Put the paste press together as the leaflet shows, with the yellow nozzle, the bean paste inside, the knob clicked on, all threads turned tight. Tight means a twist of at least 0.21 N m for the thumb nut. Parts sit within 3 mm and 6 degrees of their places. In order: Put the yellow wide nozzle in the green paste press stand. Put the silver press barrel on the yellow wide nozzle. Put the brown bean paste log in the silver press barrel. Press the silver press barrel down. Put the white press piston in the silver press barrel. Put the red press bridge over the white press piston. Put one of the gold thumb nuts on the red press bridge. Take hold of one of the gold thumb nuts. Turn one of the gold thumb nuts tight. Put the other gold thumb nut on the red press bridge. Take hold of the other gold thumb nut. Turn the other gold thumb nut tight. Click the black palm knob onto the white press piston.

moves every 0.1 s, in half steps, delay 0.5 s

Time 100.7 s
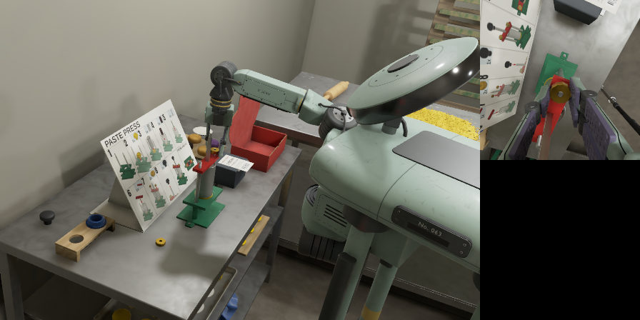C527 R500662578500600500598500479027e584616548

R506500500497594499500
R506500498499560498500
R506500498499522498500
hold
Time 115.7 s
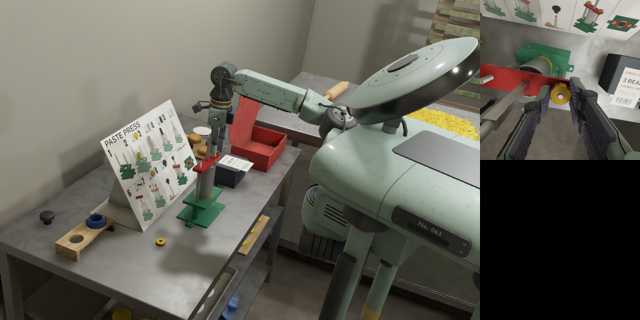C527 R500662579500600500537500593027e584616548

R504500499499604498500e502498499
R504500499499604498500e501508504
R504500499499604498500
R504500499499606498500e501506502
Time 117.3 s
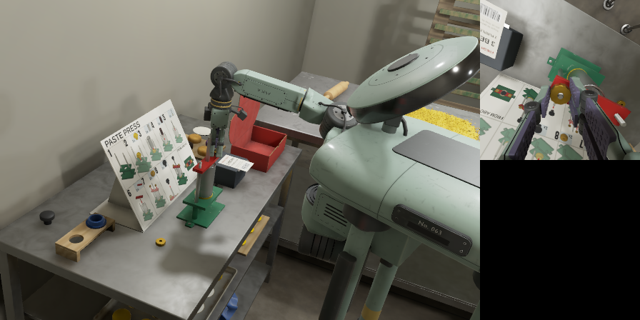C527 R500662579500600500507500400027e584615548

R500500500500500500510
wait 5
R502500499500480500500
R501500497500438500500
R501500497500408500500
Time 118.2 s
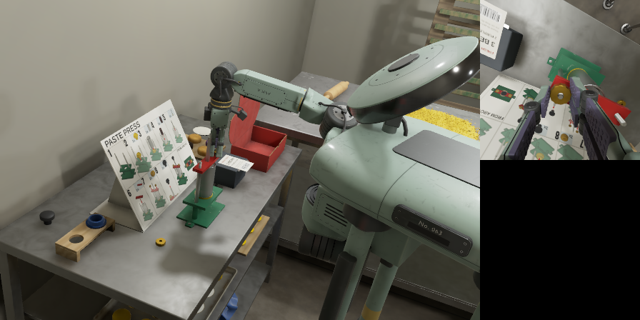C527 R500662579500600500507500400033e584615548

R500500500500398500500
R500502500500396500500
R500500500500398500500
R502500499500396500500
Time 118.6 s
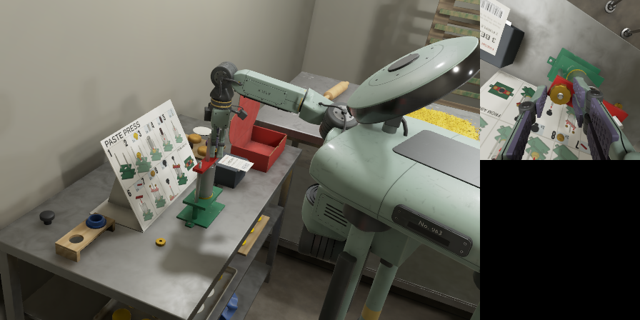C527 R500662579500600500527500404038e584617548

R500500500500394500500
R500502500500394500500
R498500501502396499500e497508503
R500500500502396499500e500500500
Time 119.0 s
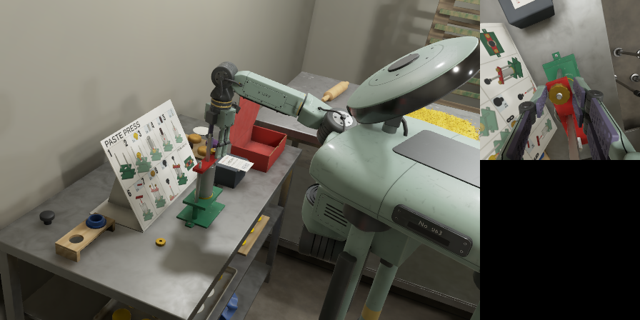C527 R500662579500600500586500449038e584622551

R500498500500394500500
R500500500500396500500e501506502
R500502500500396500500e503492497
R500500500500396500500
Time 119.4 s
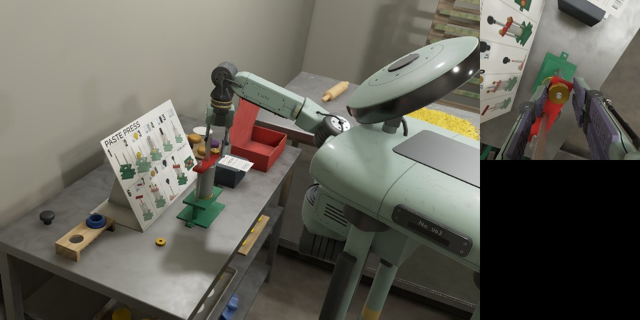C527 R500662579500600500597500524038e583626552

R500498500500396500500
R500500500500396500500e501496497
R500500500500394500500
R500500500500396500500
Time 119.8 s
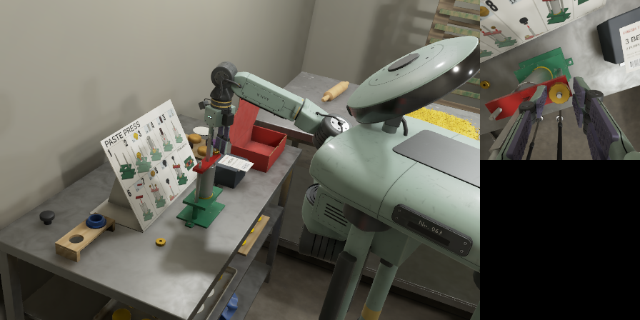C527 R500662579500600500552500586038e583625552

R500502500500396500500e502498499
R500502500500396500500e505486494
R502498499500396500500
R500498500500394500500e499508503
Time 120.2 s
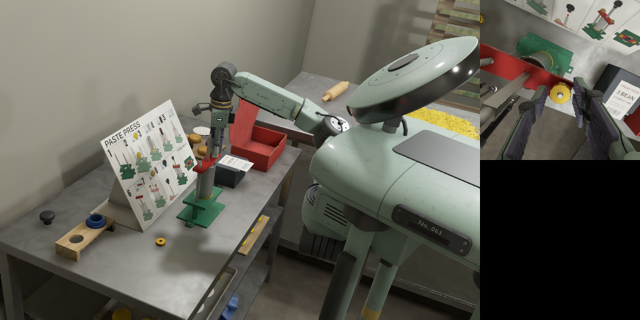C527 R500662579500600500477500597038e583626552

R498500501500394500500e501494497
R500500500500396500500
R500500500500394500500e500500500
R500502500500394500500e501492497
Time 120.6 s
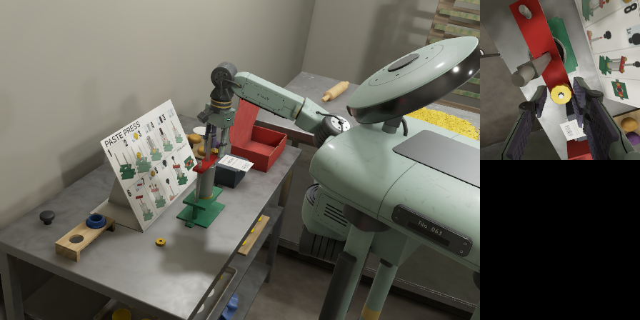C527 R500662579500600500416500554038e583626552

R500500500500394500500
R500498500500418500500
R500500500500456500500
R500500500500488500500
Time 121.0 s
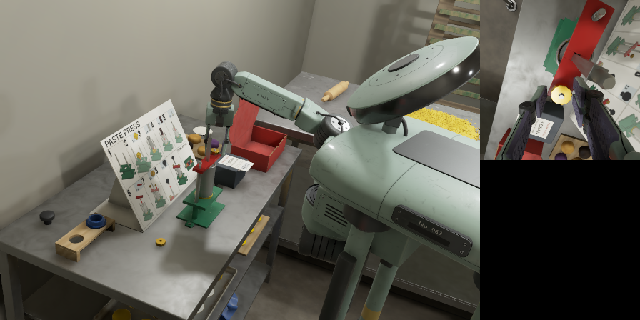C527 R500662579500600500402500479038e583626552

hold
R500500500500500500487
hold
hold
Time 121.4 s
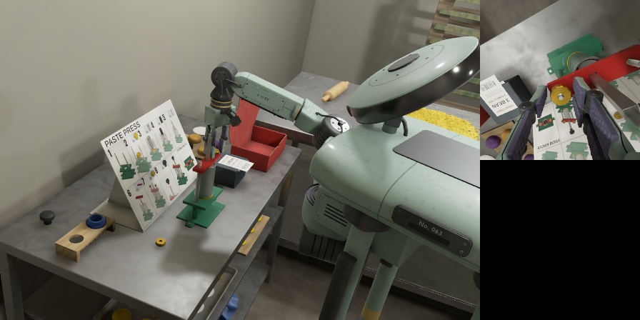C527 R500662579500600500430500429038e583627553

hold
hold
hold
R500500500500520500495
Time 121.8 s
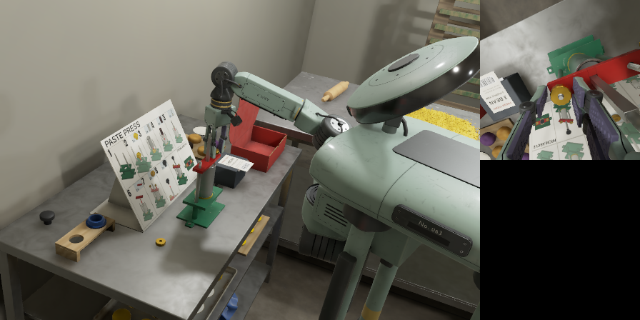C527 R500662579500600500431500428031e583627553

R500500500500558500500
R500500500500588500500
R501500502500598500500
R501500502500600500500e505470488
R501500502500602500500
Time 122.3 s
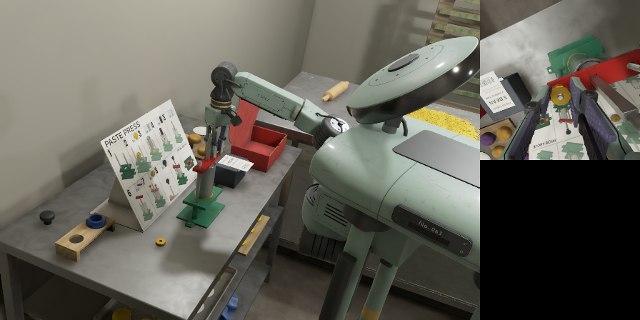C527 R500662579500600500429500429028e583627552

R503500501500602500500
R503500501500600500500
R503502501500602500500
R503502501499600498500e499496498
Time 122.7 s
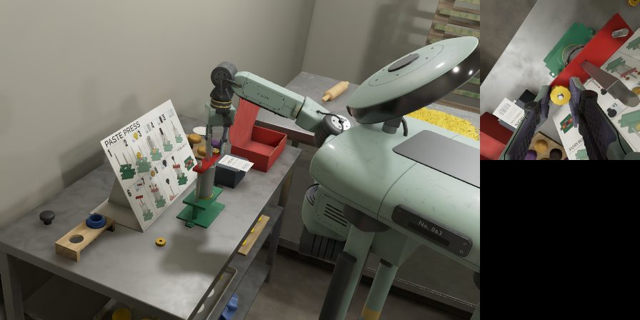C527 R500662578500600500401500485027e583622551

R503502501499600498500
R503500501499602498500e499496498
R504500501499600498500e501504502
R504500501499600498500
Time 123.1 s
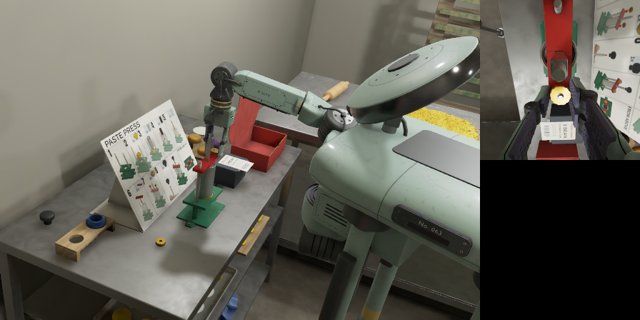C527 R500662578500600500418500557027e584617548

R504500501499600498500e501504502
R504500501499600498500e501508504
R504500501499602498500
R506500500499600498500e500502500
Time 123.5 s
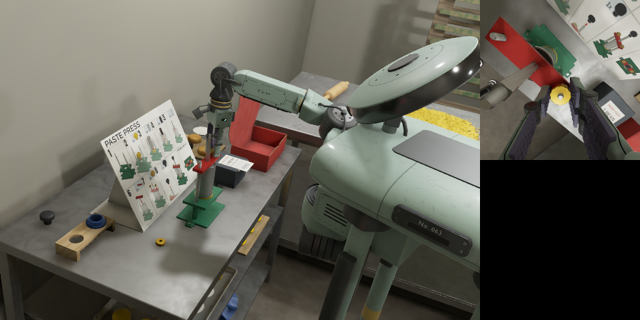C527 R500662579500600500478500598027e584617548

R506500500499600498500
R506500498499598498500e502500499
R506500498499602498500e501506504
R506500498497600499500
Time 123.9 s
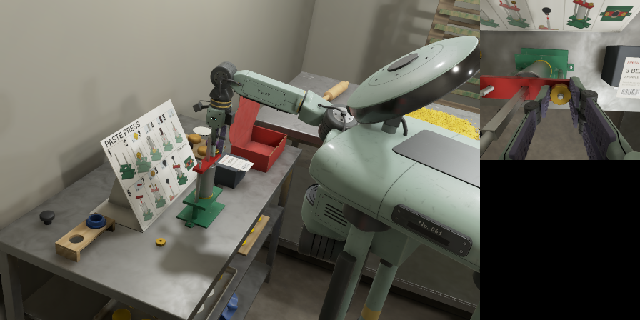C527 R500662579500600500550500586027e584616548

R506500498497584499500
R504500499499542498500
R504500499499512498500
hold
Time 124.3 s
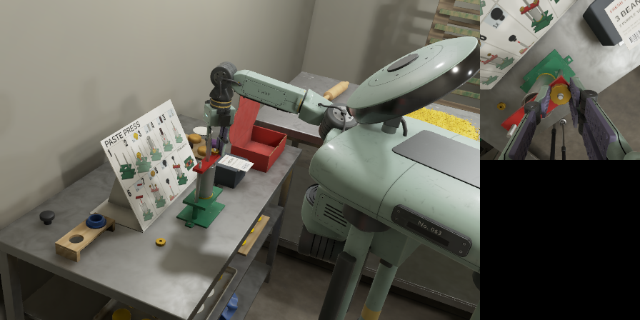C527 R500662579500600501595500530027e584617549

hold
R504500499499498498490
hold
hold
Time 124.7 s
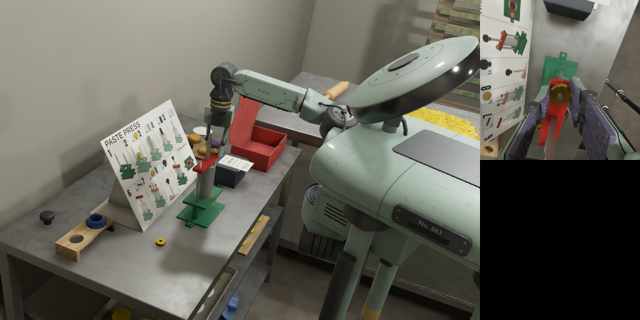C527 R500662579500600500599500483027e584615548

hold
R504500499499508498500e501510504
R504500499499528498500e500520508
R504500499499542498500
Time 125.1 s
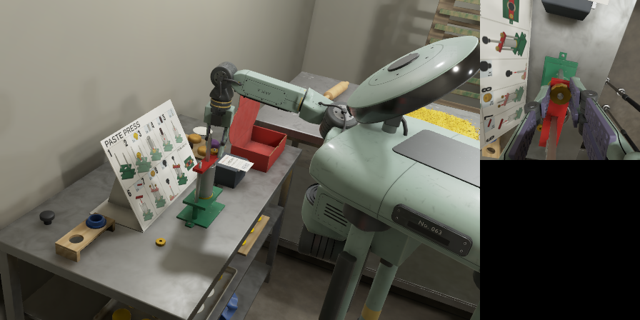C527 R500662579500600500598500482027e584615548

R504500499499546498500
R504500499499540498500
R504500499499534498500
R504500499499528498500e502500499
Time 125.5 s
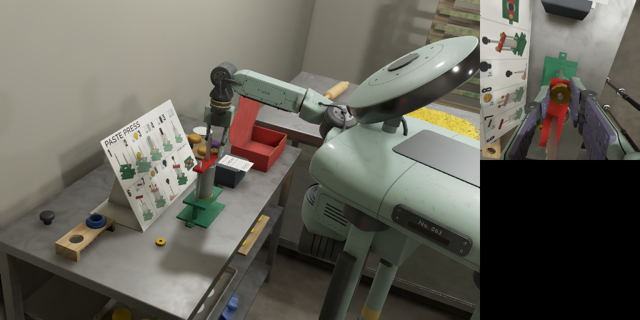C527 R500662579500600500597500477027e584617548

R503500497499520498500
R503500497499516498500e500514506
R503500497497512499500
R503500497498508501500e500516508
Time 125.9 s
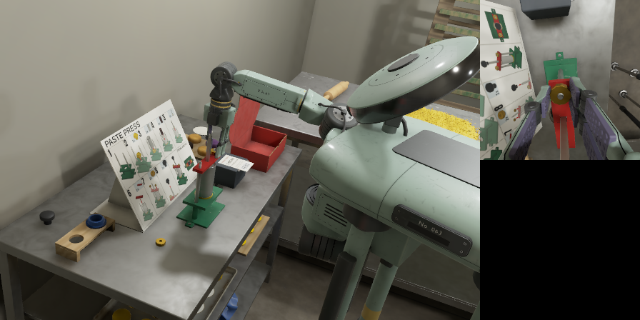C527 R500662579500600500586500448027e584615548

hold
hold
hold
R503500497499512498500
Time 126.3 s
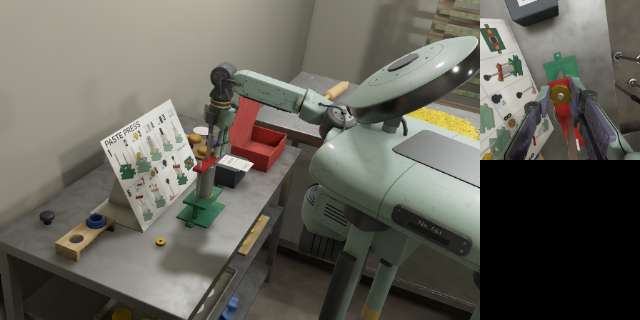C527 R500662579500600501577500436027e584617549

R503500497499526498500
R503500497500526500500
R501500497500520500500
R501500496498512501500
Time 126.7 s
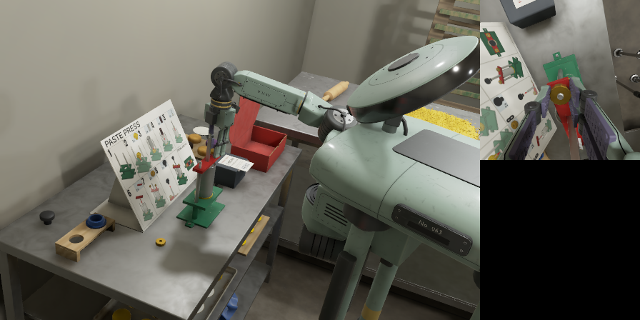C527 R500662579500600500575500434027e584618549

R501500496497508499500
hold
hold
R501500497500510500500
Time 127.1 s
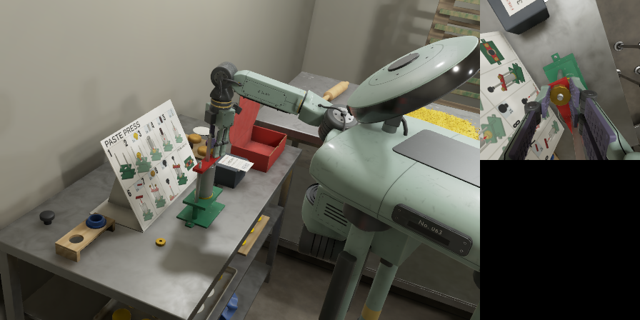C527 R500662579500600500565501424027e584617549

R501500497500518500500
R501500497500518500500
R499500498497512499500
hold
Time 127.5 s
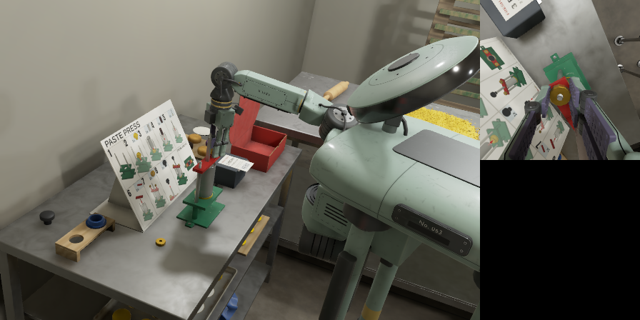C527 R500662579500600500561500421027e584617548

hold
R499500498500502500510
hold
hold
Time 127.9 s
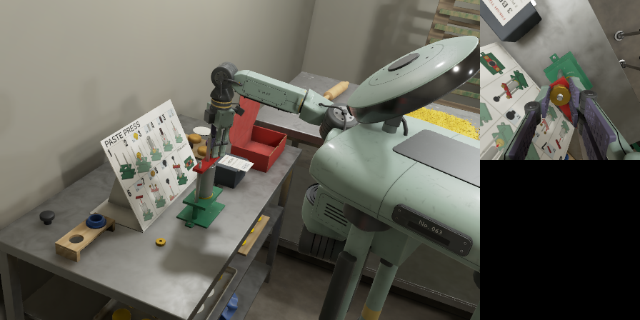C527 R500662579500600500553500415027e584616548

hold
hold
hold
R500482500
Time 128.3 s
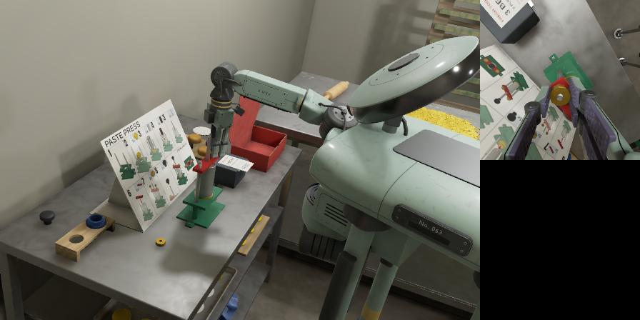C527 R500662579500600500551500414030e584616548

R503464497500498500500
R521456481503494501500
R542458466506488505500e553498488
R560472452514484506500e584518486
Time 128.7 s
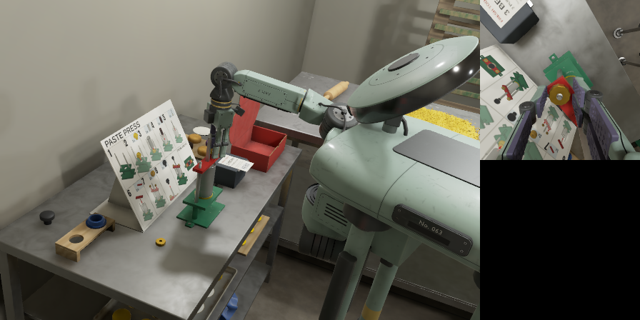C527 R500662579500600500551500414037e584616548

R568490443522480510500e605520473
R560500437524478511500e602514464
R542504434524478509511
R511508427524476509500
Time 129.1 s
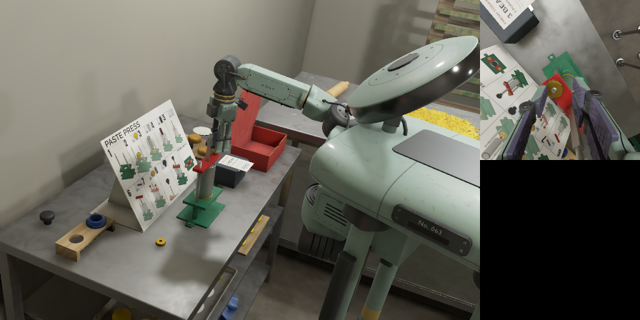C527 R505654575499600502555502416037e589613546

R479512427522476510500
R448514428518472511500e489510512
R429512434511470509500e454530542
R418512438506468505500e430526549
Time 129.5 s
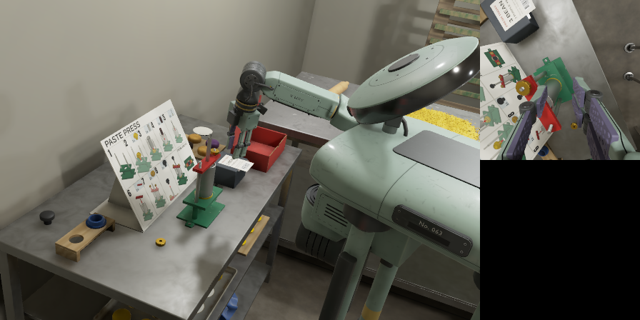C527 R517653562490598519566521428037e610616539

R412516440503466501500e420506538
R412520440502466499500e419498530
R414526441502466499500
R418538444499466498500
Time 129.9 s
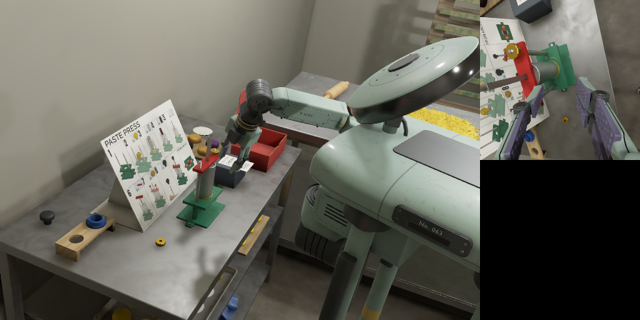C527 R507655547477593530577536447048e608619541

R426550450499466496500
R436562457496468489500
R449568466492472482500
R462574472489476478500
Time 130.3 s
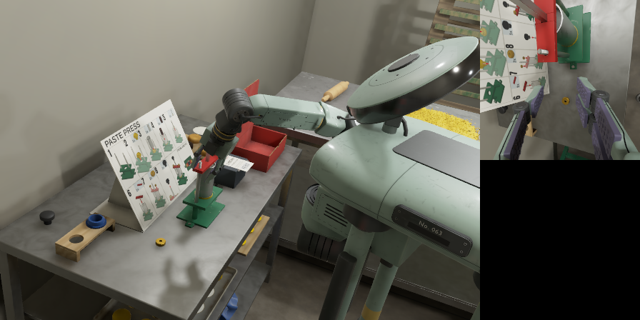C527 R489660534471592525588536468048e590620548

R472576477488478476500
R480576483490478474500
R483580486488478474500e440546508
R488586489489480478500e448552508
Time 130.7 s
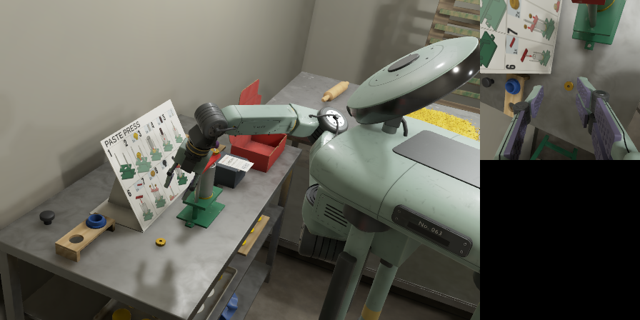C527 R475672524474595516595527488048e572622552

R494588494493482483500e460552506
R497570497497486490500e476538503
R499548498499490496500e490524503
R499524498
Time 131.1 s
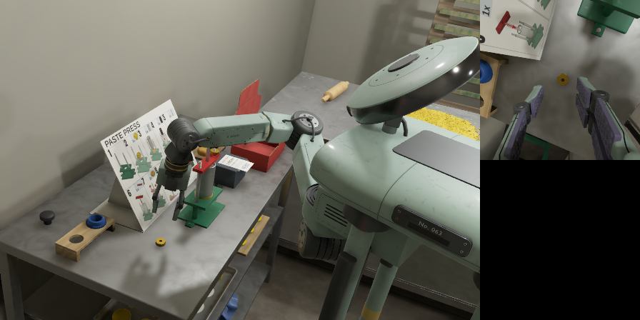C527 R470689520492600504600508503048e558630554

R500508500
hold
hold
R500510500
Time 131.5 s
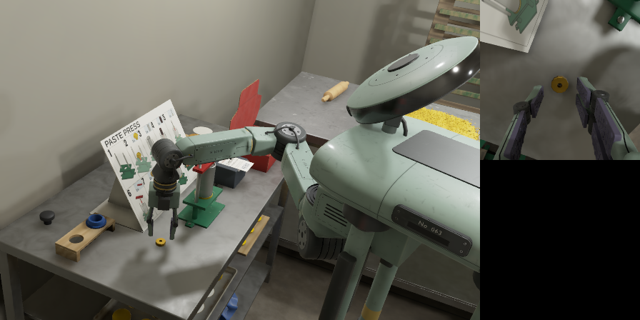C527 R469704519500600500599500514048e552639555

R500520500
R497524499
R497520499
R500514500
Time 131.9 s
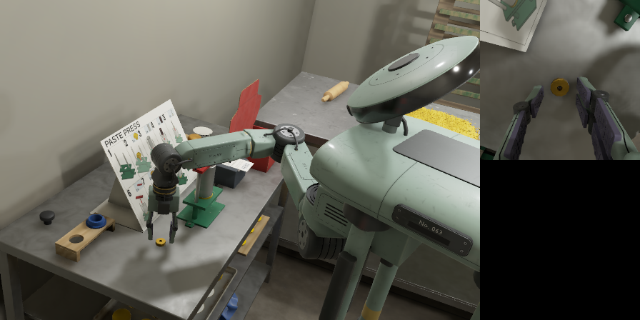C527 R469705519500600500599500514048e551639555

R502508499
hold
hold
R499500503500500500476
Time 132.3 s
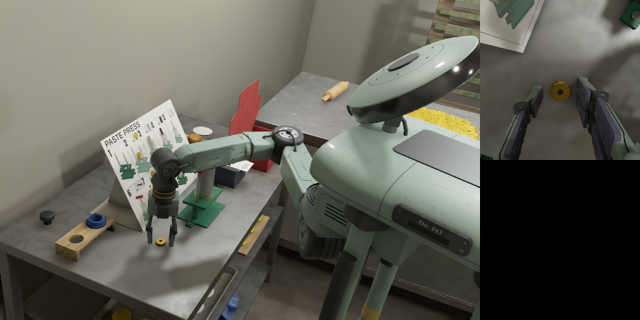C527 R468710519500600500599500514048e551641555

hold
R500500500
hold
hold
hold
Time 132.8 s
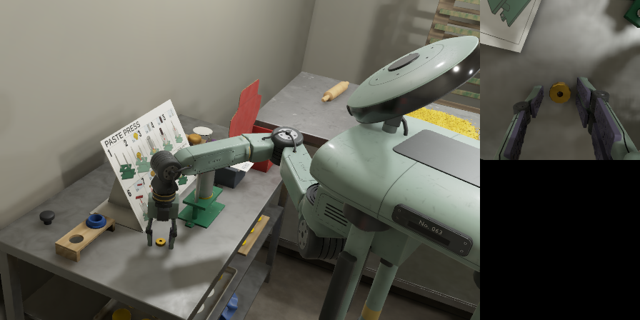C527 R468711519500600500599500514048e551642555

hold
R500500500500500500495
hold
hold
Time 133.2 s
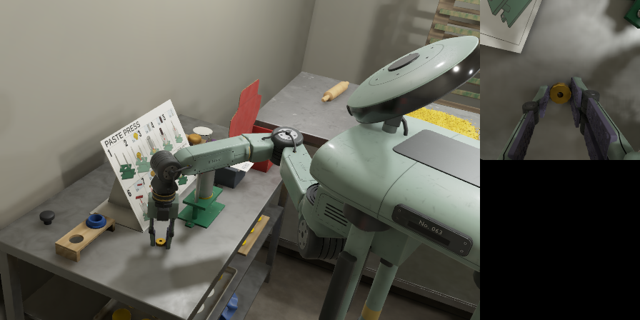C527 R468711519500600500599500514028e551642555

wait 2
R500482500500498500500
R500460500500494500500
R501434504502486506500
R502418506505476509500
R507416508508472512500
R508420512511472515500
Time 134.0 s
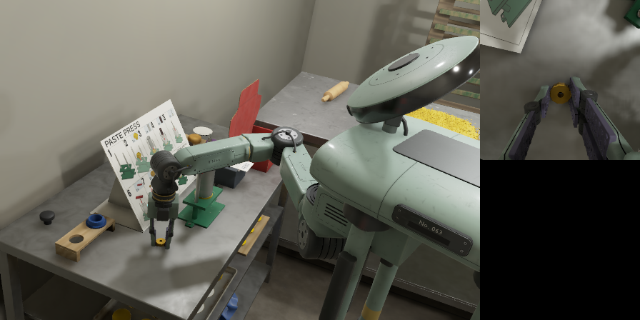C527 R468710519500600500599500515027e551641555

R509424516514472517500
R510430520516470516500
R512436524517470514500
R514438525516472512500e541488498
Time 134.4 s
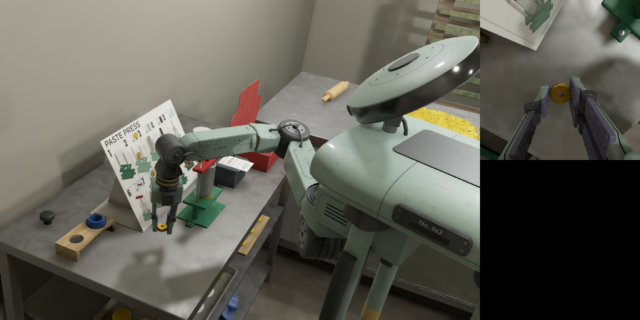C527 R469694520494600503595505530027e556633554

R519440528514472504500
R523440533512470498500
R526444536507470489500
R527450538501472483500
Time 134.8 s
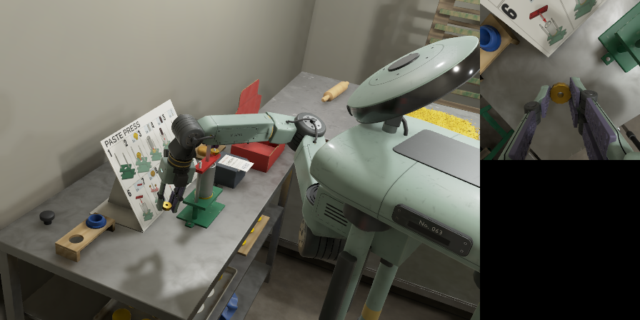C527 R471678524480597512585511551027e566627554

R528452542497472478500
R531456545495472478500
R536456547492472480500
R536456549490472480500
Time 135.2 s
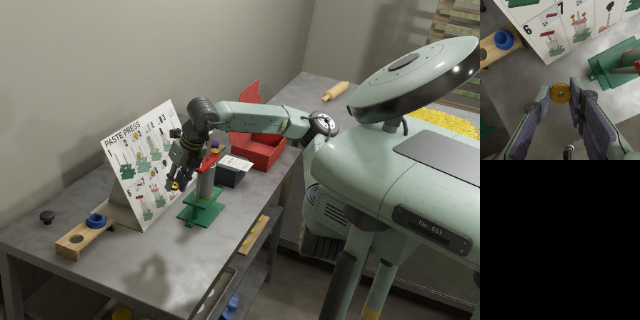C527 R476666531478596515572506569027e573625553

R538454555490472482500e506480492
R539454557493472485500e512468486
R536470547496480493500e516480491
R525490532499488496500
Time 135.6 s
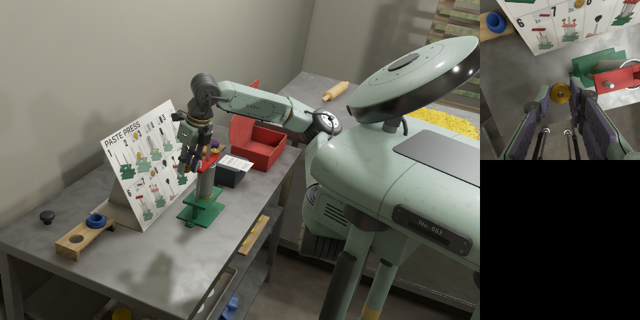C527 R483656540490599507556500583027e573623552

R512502517499494498500
hold
R500500500
hold
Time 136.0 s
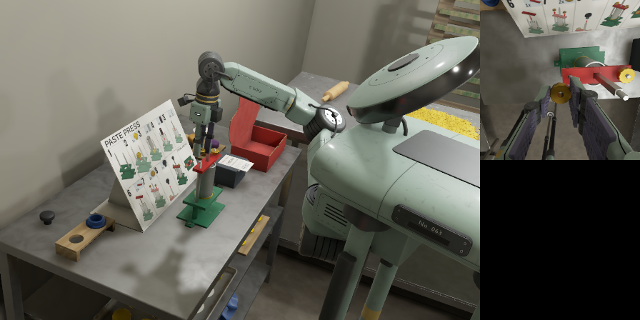C527 R491647552499600500540501592027e576619550

R498502501
R492516502
R487532504
R489542504
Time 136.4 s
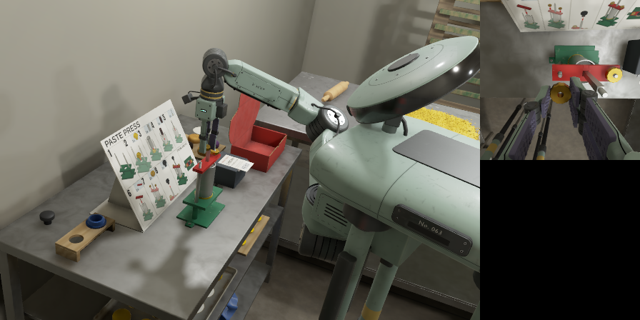C527 R493647554500600499537501593027e576619551

R494540500
R498530501
R500520500
R500510500
